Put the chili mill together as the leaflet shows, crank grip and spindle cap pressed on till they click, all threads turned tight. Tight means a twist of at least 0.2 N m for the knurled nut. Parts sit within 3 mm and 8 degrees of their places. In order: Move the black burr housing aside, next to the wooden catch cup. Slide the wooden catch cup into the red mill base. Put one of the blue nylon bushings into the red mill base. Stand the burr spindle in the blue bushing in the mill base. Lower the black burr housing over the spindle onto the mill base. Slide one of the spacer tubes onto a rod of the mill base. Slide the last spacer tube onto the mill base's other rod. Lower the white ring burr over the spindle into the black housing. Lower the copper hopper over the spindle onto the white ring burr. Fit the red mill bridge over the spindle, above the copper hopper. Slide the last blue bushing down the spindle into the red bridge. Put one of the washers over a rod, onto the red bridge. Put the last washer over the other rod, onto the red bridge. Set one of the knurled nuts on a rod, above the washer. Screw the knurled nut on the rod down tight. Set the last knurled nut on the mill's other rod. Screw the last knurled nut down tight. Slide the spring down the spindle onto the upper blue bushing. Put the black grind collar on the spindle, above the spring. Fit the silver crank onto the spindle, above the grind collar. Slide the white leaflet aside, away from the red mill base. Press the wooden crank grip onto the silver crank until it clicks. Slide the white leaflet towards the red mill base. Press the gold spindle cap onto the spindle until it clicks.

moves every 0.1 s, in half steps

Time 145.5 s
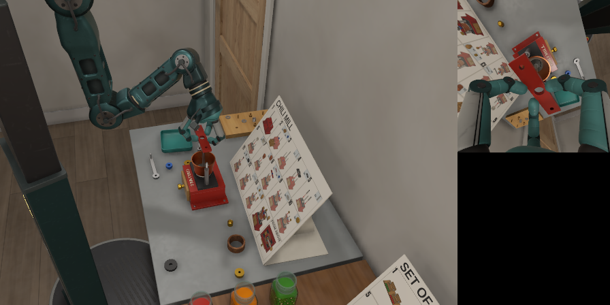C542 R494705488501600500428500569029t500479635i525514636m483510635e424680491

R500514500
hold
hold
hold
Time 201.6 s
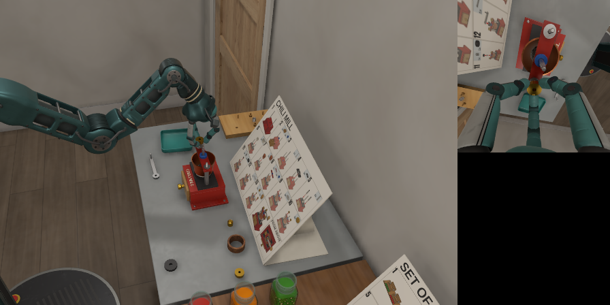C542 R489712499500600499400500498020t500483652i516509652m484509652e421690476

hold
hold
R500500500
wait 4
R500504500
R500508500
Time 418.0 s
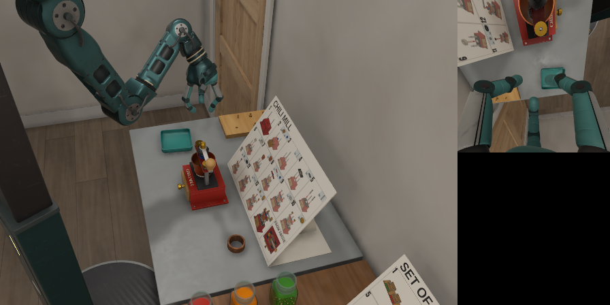C542 R489698524500600499408500540045t500469652i527516652m473515652e437674488

done
